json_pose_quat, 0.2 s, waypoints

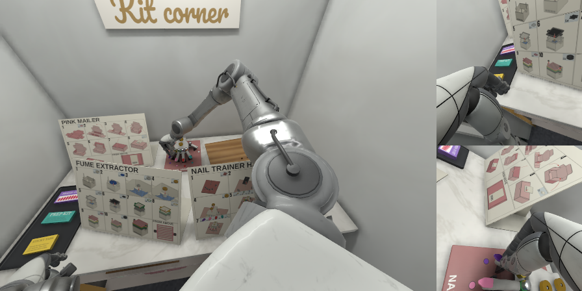R 689 -376 69, 0 0 -100, 96 27 0, 0, tips 17 43 134, 18 56 136, 7 47 80, -11 44 71. L 468 134 133, 0 0 -100, -100 0 0, 104, tips 9 10 133, 25 -112 135, 6 -113 135, -11 -113 131. Base. Head -53 41. Camera 106 -69 660, 45 -60 -66, -80 -61 0
{"right": {"position": [0.689, -0.376, 0.069], "rotation": [0.001, -0.604, -0.797, 0.001], "gripper": 0.000, "thumb": [0.017, 0.043, 0.134], "index": [0.018, 0.056, 0.136], "middle": [0.007, 0.047, 0.080], "ring": [-0.011, 0.044, 0.071]}, "left": {"position": [0.468, 0.134, 0.133], "rotation": [0.000, -0.707, 0.707, 0.001], "gripper": 0.104, "thumb": [0.009, 0.010, 0.133], "index": [0.025, -0.112, 0.135], "middle": [0.006, -0.113, 0.135], "ring": [-0.011, -0.113, 0.131]}, "base": [0.000, 0.000, 0.000], "head": [-0.919, 0.720]}

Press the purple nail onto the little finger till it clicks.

{"right": {"position": [0.689, -0.376, 0.061], "thumb": [0.018, 0.049, 0.132], "index": [0.019, 0.049, 0.133], "middle": [0.007, 0.047, 0.077], "ring": [-0.011, 0.044, 0.068]}, "head": [-0.917, 0.721]}
